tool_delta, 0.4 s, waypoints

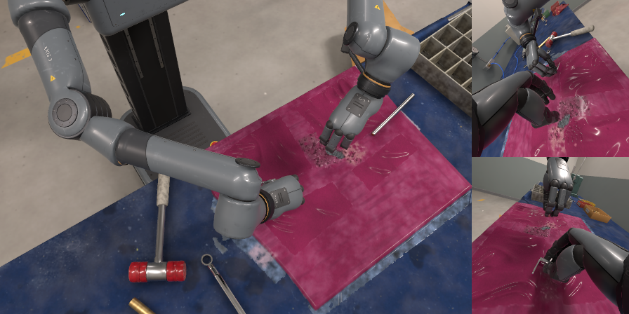R 90 831 339, -2 93 38, 96 -9 26, 2, tips 17 35 123, 24 54 124, 6 53 124, -14 43 56. L 216 778 444, -1 100 1, 60 0 80, 25, tips 17 -26 124, 25 -68 125, 6 -68 124, -13 -40 67. Camera 862, 0 89 45, 100 0 0

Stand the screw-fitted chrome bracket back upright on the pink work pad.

R500498506500500500498t505535482i499482491m500481488r500499501 L500500500500500500501t500500500i500500499m500499501r500500500
